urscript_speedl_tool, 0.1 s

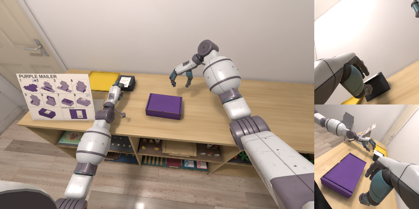R 154 546 634, 2 100 -5, -99 3 17, 60, tips 22 18 153, 30 98 154, 6 98 154. L -255 627 667, 9 53 84, -5 84 -53, 31, tips 22 -32 153, 30 -84 154, 6 -84 155. Base. Head 6 50. Camera 710, 0 76 65, 100 0 0

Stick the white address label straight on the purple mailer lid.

speedl(in_tool([0.000, 0.000, 0.000, 0.00, 0.00, 0.00]), a=5) # right
rq_move(126) # right
set_thumb([0.000, 0.000, 0.000]) # right
set_index([0.000, 0.000, 0.000]) # right
set_middle([0.000, 0.000, 0.000]) # right
speedl(in_tool([0.001, -0.049, 0.103, 0.01, 0.04, 0.02]), a=5) # left
rq_move(206) # left
set_thumb([0.000, 0.000, 0.000]) # left
set_index([0.000, 0.000, 0.000]) # left
set_middle([0.000, 0.000, 0.000]) # left
set_base([0.000, 0.000, 0.00])
set_head([0.00, 0.00])
